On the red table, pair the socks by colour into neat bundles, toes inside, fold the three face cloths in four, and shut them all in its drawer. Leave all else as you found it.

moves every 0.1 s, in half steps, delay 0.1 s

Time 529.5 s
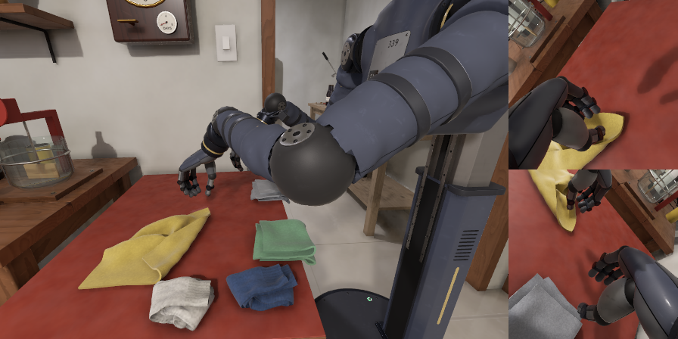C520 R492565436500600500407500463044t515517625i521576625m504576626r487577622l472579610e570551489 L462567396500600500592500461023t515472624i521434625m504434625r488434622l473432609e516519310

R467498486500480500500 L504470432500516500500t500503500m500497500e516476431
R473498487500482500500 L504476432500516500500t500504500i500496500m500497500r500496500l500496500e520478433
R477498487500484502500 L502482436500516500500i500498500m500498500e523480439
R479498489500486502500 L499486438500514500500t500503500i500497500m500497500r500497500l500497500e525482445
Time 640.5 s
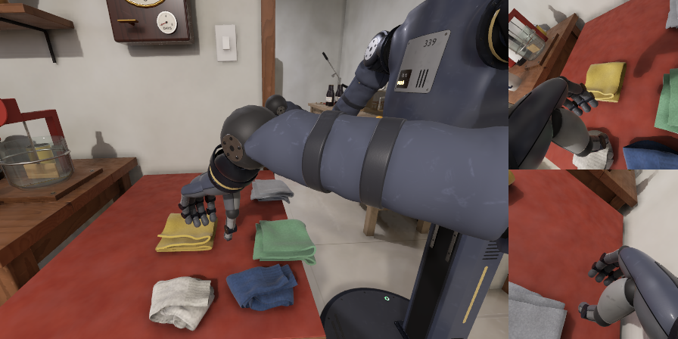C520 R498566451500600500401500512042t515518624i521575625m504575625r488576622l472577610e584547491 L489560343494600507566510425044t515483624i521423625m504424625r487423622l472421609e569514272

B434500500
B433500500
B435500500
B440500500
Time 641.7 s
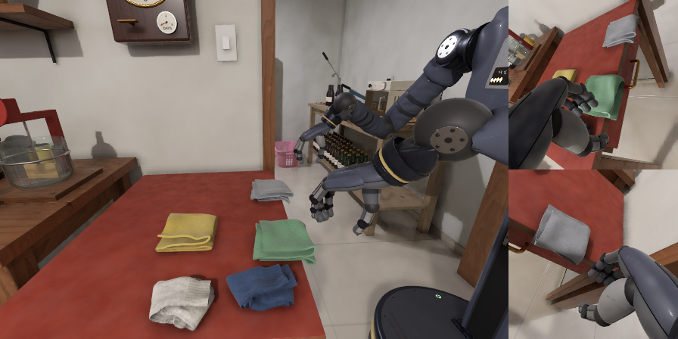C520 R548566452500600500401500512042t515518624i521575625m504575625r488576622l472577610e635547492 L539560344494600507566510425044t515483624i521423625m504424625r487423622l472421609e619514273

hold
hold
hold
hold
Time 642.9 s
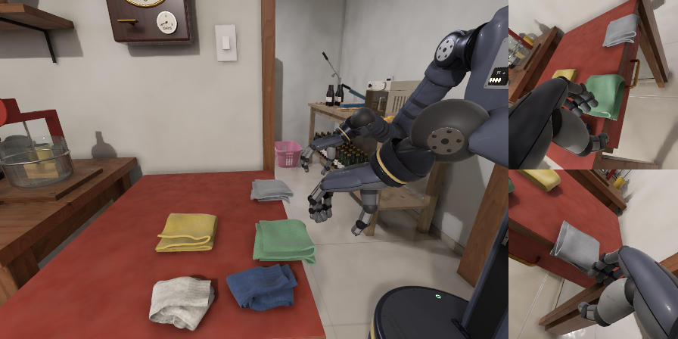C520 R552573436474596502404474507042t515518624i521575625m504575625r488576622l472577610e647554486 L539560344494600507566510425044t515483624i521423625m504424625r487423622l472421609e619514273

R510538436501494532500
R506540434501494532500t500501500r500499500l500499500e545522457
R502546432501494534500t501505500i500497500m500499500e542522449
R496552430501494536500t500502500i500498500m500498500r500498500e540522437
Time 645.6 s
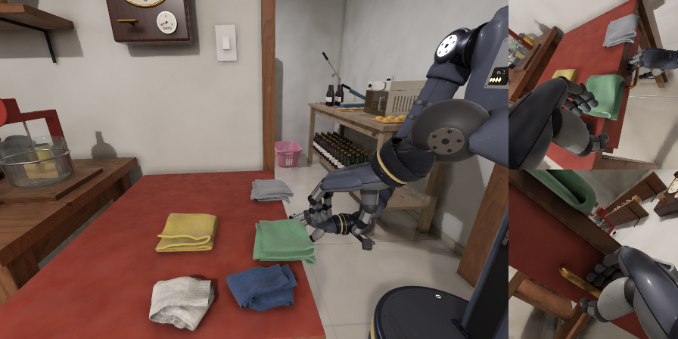C520 R527613400421562496438421497026t515526624i521566625m504567625r488567622l472569610e629558447 L539560344494600507566510425044t515483624i521423625m504424625r487423622l472421609e619514273

Rt500504500i500495500m500496500r500495500l501494500
Rt500504500i500495500m500496500r500495500l501494500
Rt500504500i500495500m500496500r500495500l500494500
Rt500504500i500495500m500496500r500495500l500494500
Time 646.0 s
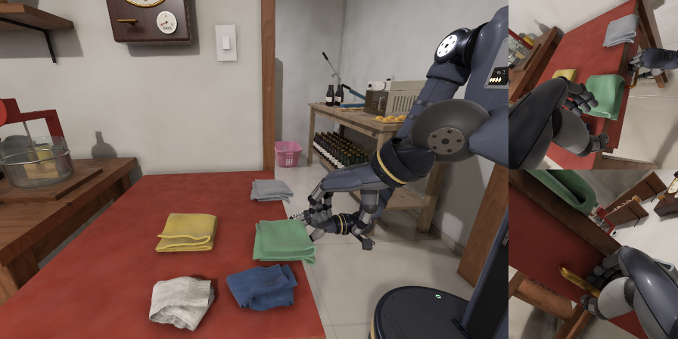C520 R527613400421562496438421497015t515531624i521560625m504562625r488560622l473561610e629558447 L539560344494600507566510425044t515483624i521423625m504424625r487423622l472421609e619514273

Rt499504500i500495500m500496500r500495500l500494500
Rt499504500i500495500m500496500r500497500l500495500
Rt500504500i500494500m500496500r500500499
Rt500499500i500499499m500496500r500501499
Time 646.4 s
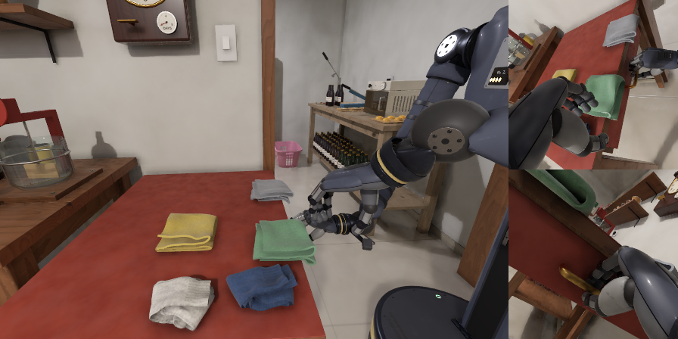C520 R527613400421562496439421497007t515534624i521556626m504558625r487557622l472555610e629558447 L539560344494600507566510425044t515483624i521423625m504424625r487423622l472421609e619514273

Rt500499500m500495500
Rt501508498i500493498m500499499r500499500l500497499
Rt502522493i499486496m500496498r500498499l501498499
Rt504532485i498480492m500493495r501497499l501498499
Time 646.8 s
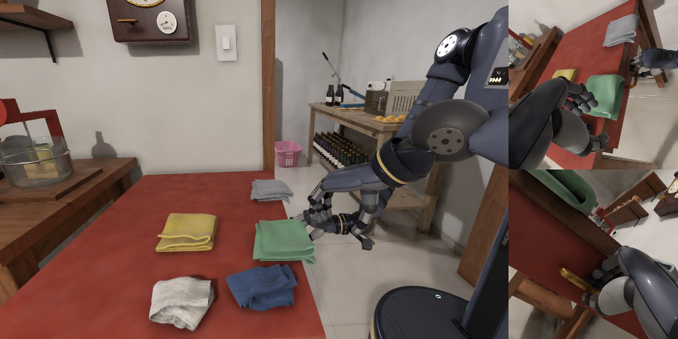C520 R527613400421562496438421497004t515536624i521554626m504555625r487558621l472553609e629558447 L539560344494600507566510425044t515483624i521423625m504424625r487423622l472421609e619514273

Rt504534483i497478490m500491495r501496498l501497499
Rt504534483i497477489l501497499
Ri496478490m501492496r500497499
hold
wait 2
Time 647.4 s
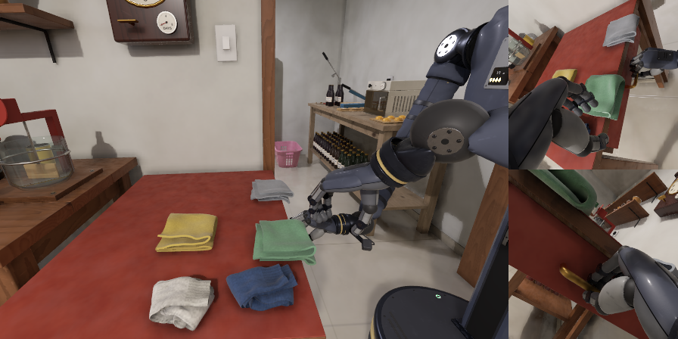C520 R527613400421562497438421497001t515537624i521553626m504554624r488557621l472553609e629558447 L539560344494600507566510425044t515483624i521423625m504424625r487423622l472421609e619514273

R506498500
R510498500
R514498500
R516498501
R516500501
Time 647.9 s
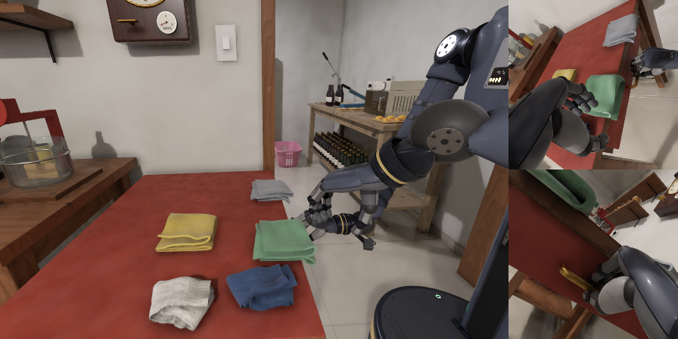C520 R528613400421562497438421497001t515537624i521553626m504554624r488557621l472553609e631559448 L539560344494600507566510425044t515483624i521423625m504424625r487423622l472421609e619514273

R514498500
R514498500
R514500500
R514500500
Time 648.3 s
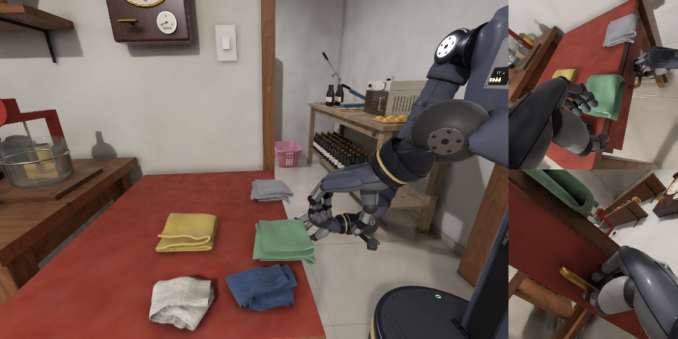C520 R531613400421562497438421497001t515537624i521553626m504554624r488557621l472553609e633560449 L539560344494600507566510425044t515483624i521423625m504424625r487423622l472421609e619514273

R516498501
R516498501
R514500500
R514500500
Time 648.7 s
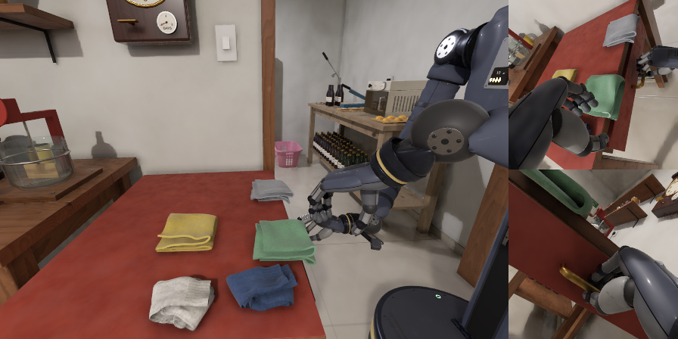C520 R533613400421562497438421497001t515537624i521553626m504554624r488557621l472553609e635560451 L539560344494600507566510425044t515483624i521423625m504424625r487423622l472421609e619514273

R516500501
R516498501
R514498500
R514500500
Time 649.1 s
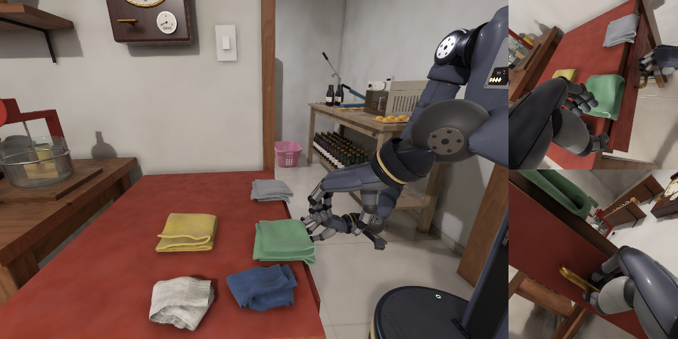C520 R536613400421562497438421497001t515537624i521553626m504554624r488557621l472553609e637561452 L539560344494600507566510425044t515483624i521423625m504424625r487423622l472421609e619514273

R514500500
R516498501
R514498500
R514500500
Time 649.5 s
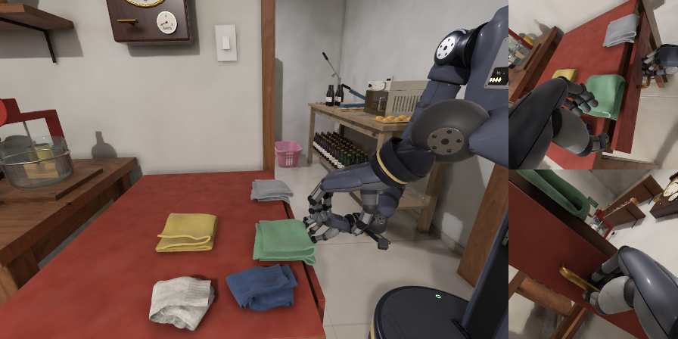C520 R538613401421562497438421497001t515537624i521553626m504554624r488557621l472553609e639561453 L539560344494600507566510425044t515483624i521423625m504424625r487423622l472421609e619514273

R514500500
R516500501
R516500501
R514500500
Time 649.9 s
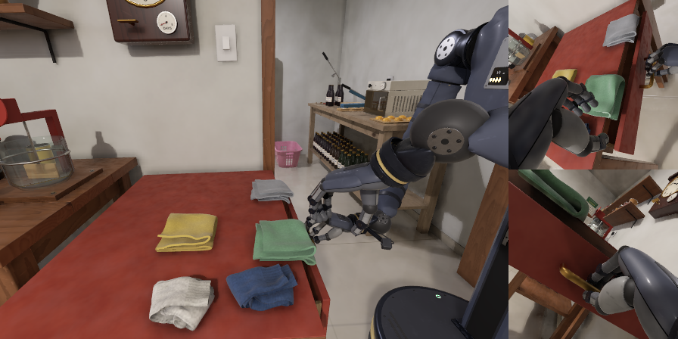C520 R541613401421562497439421497001t515537624i521553626m504554624r488557621l472553609e641562454 L539560344494600507566510425044t515483624i521423625m504424625r487423622l472421609e619514273

R514500500
R514500500
R516500501
R516500501
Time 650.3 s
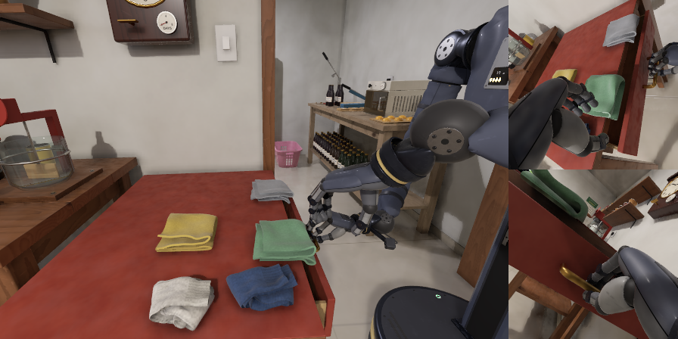C520 R543613401421562497439421497001t515537624i521553626m504554624r488557621l472553609e643562455 L539560344494600507566510425044t515483624i521423625m504424625r487423622l472421609e619514273

R516500501
R514500500
R514500500
R514500500
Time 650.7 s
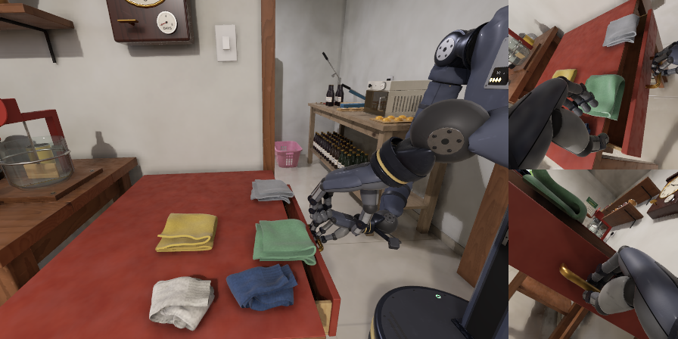C520 R546613401421562497439421497001t515537624i521553626m504554624r488557621l472553609e644562455 L539560344494600507566510425044t515483624i521423625m504424625r487423622l472421609e619514273

R516500501
R516500501
R514500500
R514500500
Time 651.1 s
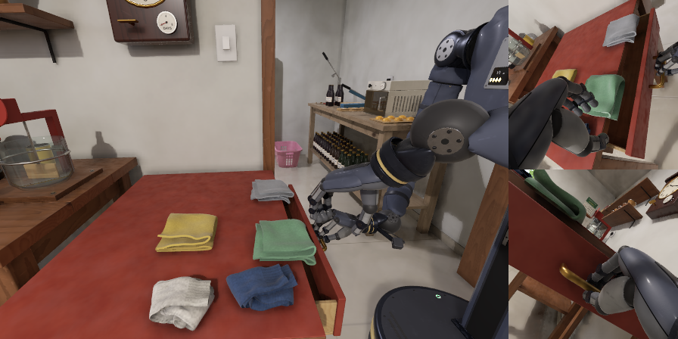C520 R548613401421562497439421497001t515537624i521553626m504554624r488557621l472553609e646562456 L539560344494600507566510425044t515483624i521423625m504424625r487423622l472421609e619514273

R514500500
R516500501
R516500501
R516500501
